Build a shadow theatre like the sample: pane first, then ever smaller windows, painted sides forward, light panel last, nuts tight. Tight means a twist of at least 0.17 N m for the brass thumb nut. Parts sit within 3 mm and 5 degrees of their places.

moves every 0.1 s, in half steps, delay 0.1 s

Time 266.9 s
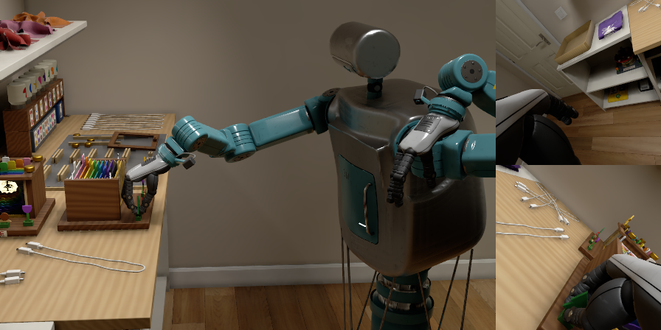C516 R434639633490599489401488490000t516541624i524555625m507555624e492617704 L574590532500600500573500569096t515512623i521394624m504394625e655579550

R498504510471504497500
R499502507479504498500
R500502504488502499500
hold
hold
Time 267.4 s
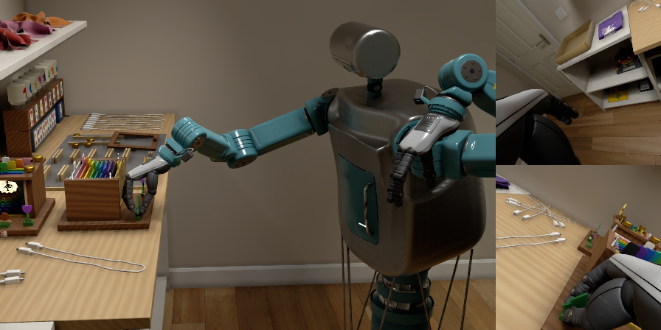C516 R434640634490596474401488494000t516541624i524555625m507555624e493622710 L574590532500600500573500569096t515512623i521394624m504394625e655579550

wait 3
R498504501
hold
Rt501514495m498493497
hold
hold
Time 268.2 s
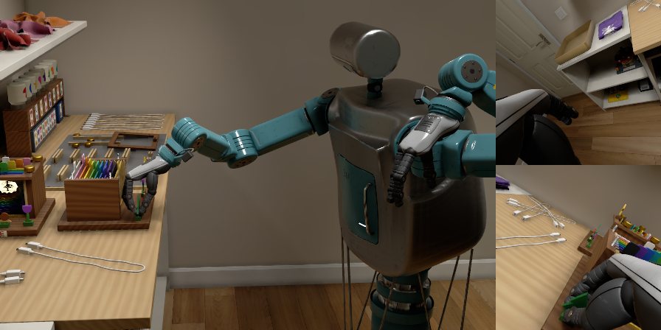C516 R433639634490596474401488494000t516541624i524555625m505554624e493622710 L574590532500600500573500569096t515512623i521394624m504394625e655579550

R501506502500500504500m500494498
R503506501501498506500
R501508502501498506500
R501510502501498506500
R501510502500498504500
